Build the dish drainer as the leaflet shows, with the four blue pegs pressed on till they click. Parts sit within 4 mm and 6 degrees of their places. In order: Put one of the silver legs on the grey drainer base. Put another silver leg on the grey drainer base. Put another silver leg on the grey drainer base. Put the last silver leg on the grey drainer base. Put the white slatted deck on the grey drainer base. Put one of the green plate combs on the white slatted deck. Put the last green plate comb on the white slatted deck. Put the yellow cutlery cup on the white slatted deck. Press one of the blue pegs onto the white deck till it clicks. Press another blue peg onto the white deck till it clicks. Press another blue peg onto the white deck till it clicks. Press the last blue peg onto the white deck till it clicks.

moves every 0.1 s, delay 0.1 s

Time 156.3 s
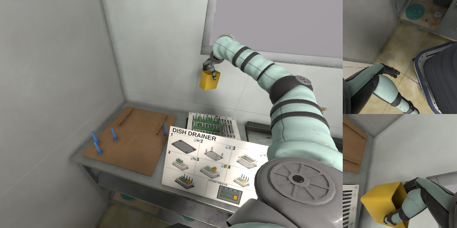C539 R557575424530594518450499587052t514502605i518567605m504568605e586547331 L429741212563573472560432457080t513510603i518411604m503410605e437629187 E469538

R539500473500482500500
R537506472499482500500
R535513473499482500500
R531522475500482501500
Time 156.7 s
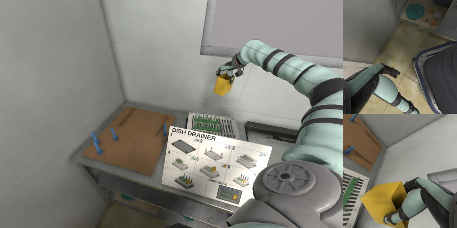C539 R573578413524593527428499570052t514502605i518567605m504568605e601541317 L428741213563573472559432457080t513510603i518411604m503410605e437629187 E469538

R527529478499483501500t499508500
R524535482499483500500
R519539486500482500500
R514542489500482500500
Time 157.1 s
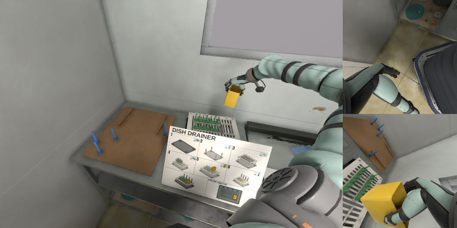C539 R583591406517593532414498551052t513503605i518567605m504568605e604538312 L428741213563573472560432457080t513510603i518411604m503410605e437629188 E469538

R511544491500482500500
R508547492499484499500e502543505
R506548494500486499500e498550506
R504546496500490499500e494551504
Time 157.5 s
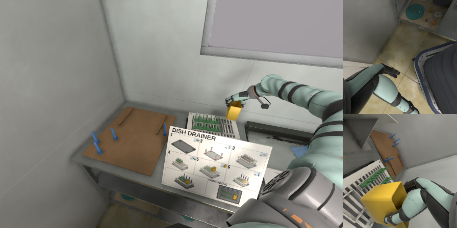C539 R587615403507593536403498525052t513503605i518567605m504568605e605558313 L428741213563573472560432457080t513510603i518411604m503410605e437629187 E469538

R502542497500494499500e491546503
R501533497
R500522498
R499510499500500500500
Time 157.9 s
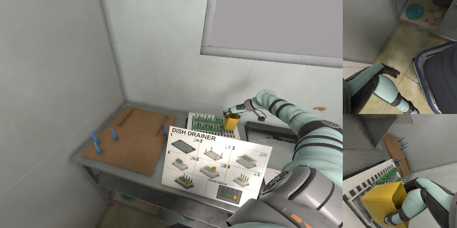C539 R588630402506593536402498519052t513503605i518567605m504568605e602572314 L428741213563573472560432457080t513510603i518411604m503410605e437629187 E469538

hold
hold
hold
hold
R500500498501500499500
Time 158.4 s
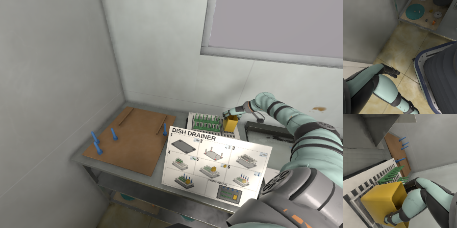C539 R588631402505593536402498519052t513503605i518567605m504568605e602573315 L428741213563573472560432457080t513510603i518411604m503410605e437629187 E469538

R500501498502499499500
R500500498
R500501498501499499500
R500504498501499499500
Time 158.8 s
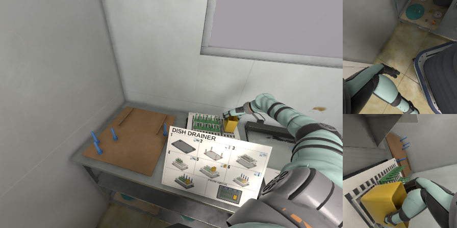C539 R589632402506593537402499518052t513503605i518567605m504568605e602573314 L428741213563573472560432457080t513510603i518411604m503410605e437629187 E469538

R499507499
R499508499
R499507499
R499503499
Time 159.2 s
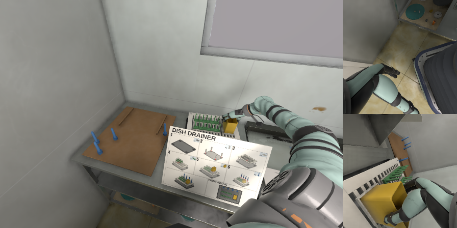C539 R589637401506592538402499517052t513503605i518567605m504568605e601576314 L428741213563573472560432457080t513510603i518411604m503410605e437629187 E469538

hold
R500499499
hold
Rt501506501i500495500m499498500
Rt500502500i500498500m500499500
Rt500499500i500501500m500501500
Rt500499500i500501500m501501500
Rt500498500i500502500m500502500
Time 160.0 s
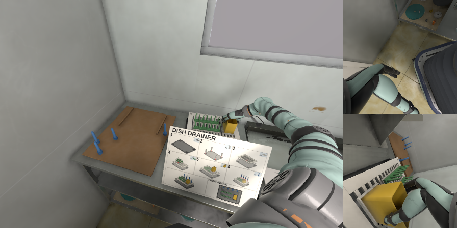C539 R589637401506592538402499517055t513501605i517569605m504569605e601576314 L428741213563573472560432457080t513510603i518411604m503410605e437629188 E469538

Rt500498500i500502500m500503500
Rt500494500i500507500m500507500
Rt500491499i500515500m500514500
Rt500492498i500513500
Rm500508500
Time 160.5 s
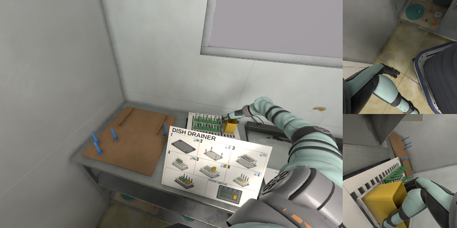C539 R589637401506592538402499517074t512493604i518580606m504580605e601576314 L428741213563573472560432457080t513510603i518411604m503410605e437629187 E469538

hold
Rt500500501
R499497499t500502501
Rt500504501
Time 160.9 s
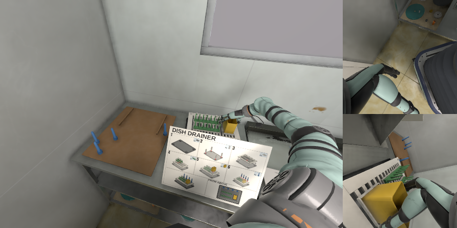C539 R589637401506592538402499517080t512490603i518585605m504584605e601576314 L428741213563573472560432457080t513510603i518411604m503410605e437629187 E469538

hold
hold
hold
hold
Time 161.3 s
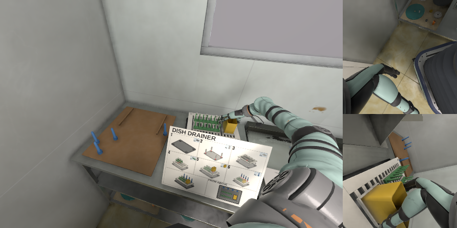C539 R589637401506592538402499517078t513494604i518585605m504584605e601576314 L428741213563573472560432457080t513510603i518411604m503410605e437629187 E469538

hold
R499489499
R499478499t500504500i500497500m500497500
R499468499t500509500i500491500m500492500
R500460499t500512500i500488500m500488500
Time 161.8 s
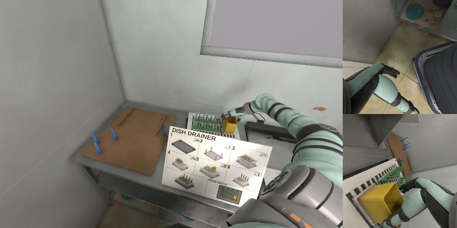C539 R589629401506592538402500518070t513498605i518580606m504581605e604571313 L428741213563573472560432457080t513510603i518411604m503410605e437629187 E469538

R500455499t500512500i500489500m500488500e508478495
R499455499t500512500i500489500m500488500e506480497
R499467499t500503500i500499500m500499500e503487500
R499481500t500507500i500496500m500498500
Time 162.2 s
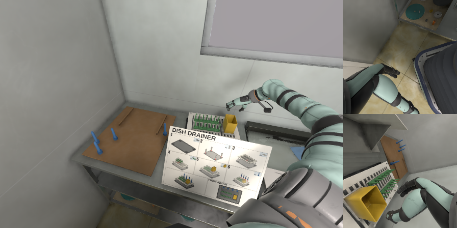C539 R589611401507592538402500517044t513511605i517568606m504568605e606563312 L428741213563573472560432457080t513510603i518411604m503410605e437629188 E469538

R499492500t500503500i500496500m500496500
Rt500504500
Rt500501500i500499500m500499500
Rt500506499i500496499m500499499
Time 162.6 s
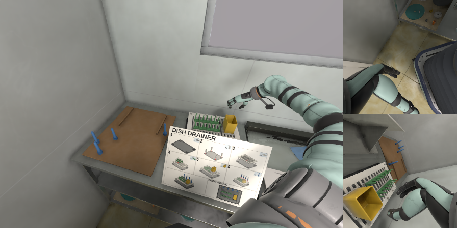C539 R589610401506592538402499517038t513514605i517565606m504565605e606562312 L428741213563573472560432457080t513510603i518411604m503410605e437629187 E469538

Rt500501500i500498500m500499500 B501500501
Rt500504500i500496500m500497500 B507504508
Rt500498500i500501500m500499500 B519510521
B532517535
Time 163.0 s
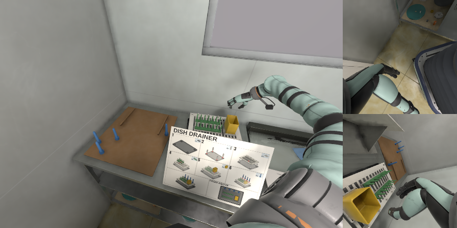C539 R588610402506592538402499517032t513517604i517562605m504564605e606562311 L427741214563573473560433457080t513510603i518411604m503410605e435629189 E469538

B542523545
B547526551
R496498501 B547526552
B542523547
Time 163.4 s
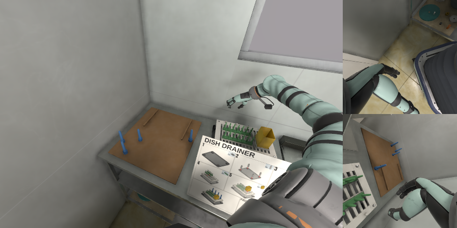C539 R589610401507592538402500517036t513515604i517563605m504564605e608561310 L429741212563572472559432457080t513510603i518411604m503410605e438629186 E469538

B534518537
B522512524
hold
hold
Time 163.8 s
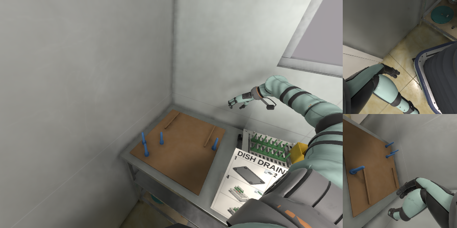C539 R590610400507592538402500518036t513515604i517563605m504564605e610561309 L430741211563572472559432457080t513510603i518411604m503410605e440629186 E469538

hold
hold
hold
hold
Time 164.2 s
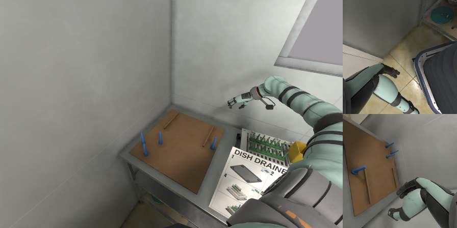C539 R588610402506592538402499517036t513515604i517563605m504564605e606562312 L428741213563573472560432457080t513510603i518411604m503410605e436629188 E469538

hold
hold
hold
E497500
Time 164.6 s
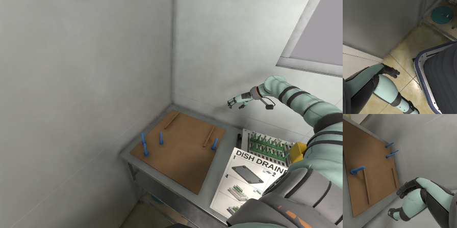C539 R589610401506592538402500517036t513515604i517563605m504564605e607562311 L429741213563572472559432457080t513510603i518411604m503410605e437629187 E469538

E478502
E449505
E421507
E408508
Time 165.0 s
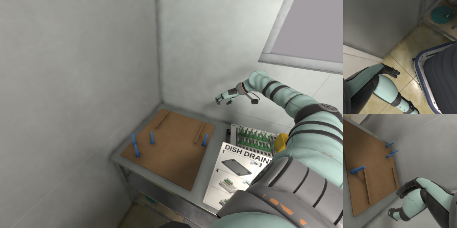C540 R558610415499592539400499500036t513515604i517563605m504564605e591561329 L433741201567573484566432468080t513510603i518411604m503410605e446629178 E459539

E418507
E446505
hold
hold
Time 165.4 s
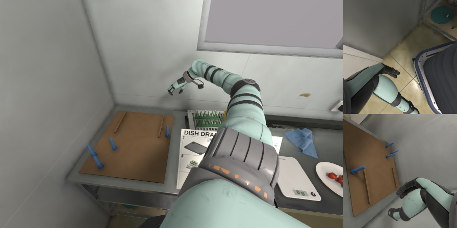C541 R504609424489592537404499472036t513515604i517563605m504564605e559561352 L444740184569573503572432488080t513510603i518411604m503410605e463629165 E442541

hold
hold
hold
hold
R497499489499501500500e508499496
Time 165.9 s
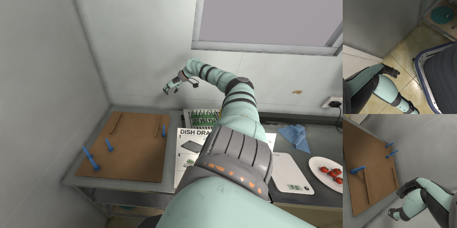C541 R502609424488592537404499471036t513515604i517563605m504564605e558561352 L444740184569573504572432489080t513510603i518411604m503410605e463629165 E442541

R493499479498503500500e515499493
R491501471495506499500e517491492
R489505465492509499500
R488510463490511500500
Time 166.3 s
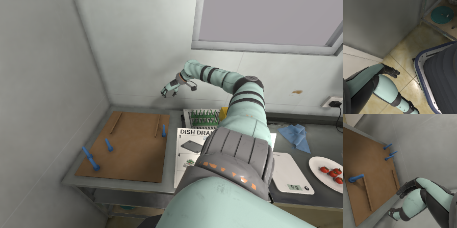C541 R498610413492595531402499480036t513515604i517563605m504564605e565556349 L444740183569573504572432489080t513510603i518411604m503410605e464629164 E442541

R488514465489513500500
R490521470489513500500
R491527474489512500500
R492531479489512499500
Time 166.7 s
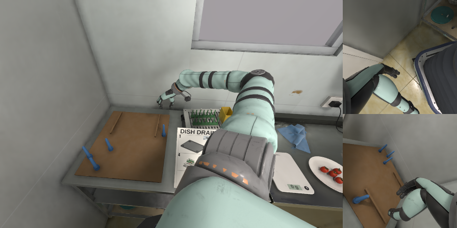C541 R493620399497599516400497500036t513515604i517563605m504564605e567553348 L444740184569573504572432489080t513510603i518411604m503410605e464629165 E442541

R494533484489512499500
R496534489490511500500
R497534493492509500500
R498528496496505500500
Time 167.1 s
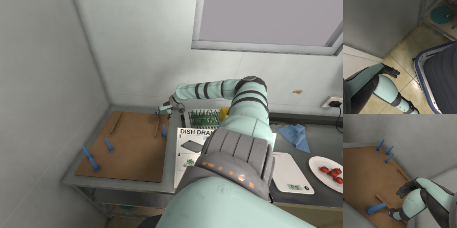C541 R492636394500600501401500517036t513515604i517563605m504564605e565561349 L444740184569573504572432489080t513510603i518411604m503410605e464629165 E442541

R499519498499502500500
R500509498
hold
hold
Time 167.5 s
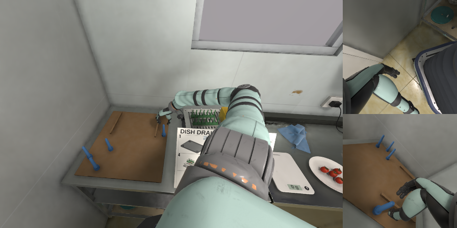C541 R491642393500600500402500519036t513515604i517563605m504564605e564566349 L444740183569573504572432489080t513510603i518411604m503410605e464629164 E442541

hold
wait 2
R499498500
R498498500
Re497497502
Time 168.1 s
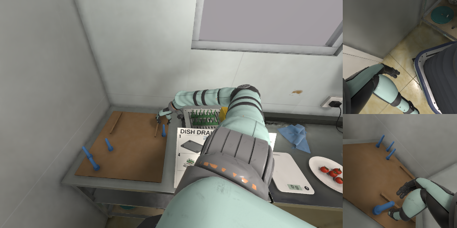C541 R491642393500600500402500518036t513515604i517563605m504564605e564566349 L444740184569573504572432489080t513510603i518411604m503410605e464629165 E442541

hold
hold
hold
R500508499
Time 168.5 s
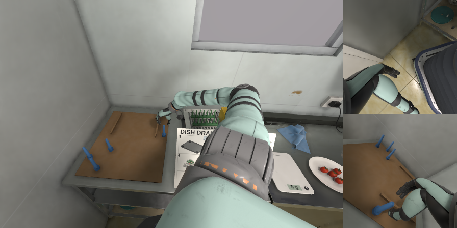C541 R491643394500600500402500518036t513515604i517563605m504564605e563566349 L444741184569573504572432489080t513510603i518411604m503410605e463629165 E442541

R500519499
R499524499
R499527499t500503500i500498500m500498500
R499528499t500502500i500499500m500499500
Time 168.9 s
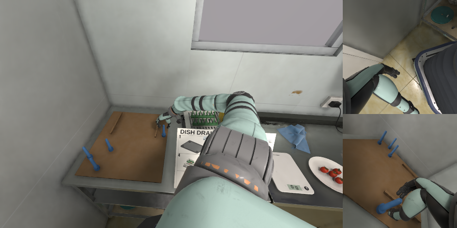C541 R491654393500600500402500518035t513515604i517563605m504563605e561575348 L444740184569573504572432489080t513510603i518411604m503410605e463629165 E442541

R499526499t501507500i500496500m500498500
R500521499501501499500t500499500i500499500
R500515499t500504500i500497500m500498500
R500508499t499500500i500499500
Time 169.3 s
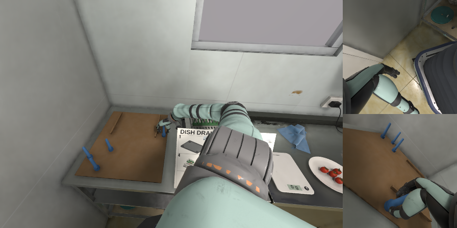C541 R491663393500600500402500519030t513518604i517561605m504562605e559582347 L444740184569573504572432489080t513510603i518411604m503410605e463629165 E442541

Rt500503500i500498500
Rt501508498i500495499m500497499
Rt500502500i500498500m500498500
Rt500503500i500497500m500496500
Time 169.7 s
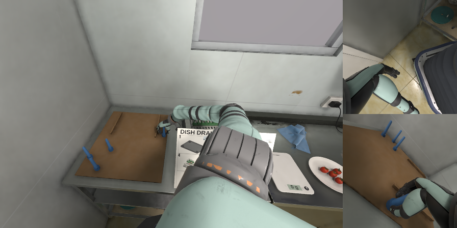C541 R491665393500600500402500519021t513524603i517556605m504559604e558584346 L444740184569573504572432489080t513510603i518411604m503410605e463629165 E442541

Ri500498501m500497501
Rt500502501i500497501m500496501
Rt500503500i500496500m500496500
Rt500503500i500494500m500495500
